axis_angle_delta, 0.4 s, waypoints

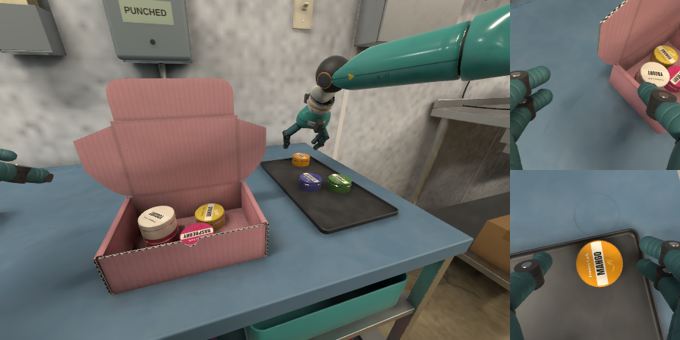R 728 -341 72, 55 -7 -83, -13 -99 0, 79, tips 0 -49 146, 12 47 146, -12 47 147. L 500 196 158, 62 -54 -57, -65 -76 0, 79, tips 0 49 145, 12 -48 147, -12 -48 147. Base. Head -17 25. Camera 195 -27 262, 87 -26 -42, -29 -96 0

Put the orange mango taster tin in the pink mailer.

right position: -0.4 -0.4 -3.2; gripper: 5.0; thumb: 0.0 1.6 0.0; index: 0.0 -1.6 0.0; middle: 0.0 -1.6 0.0
left position: 0.0 0.0 0.0; thumb: 0.0 0.0 0.0; index: 0.0 0.0 0.0; middle: 0.0 0.0 0.0
base: 0.0 0.0 0.0
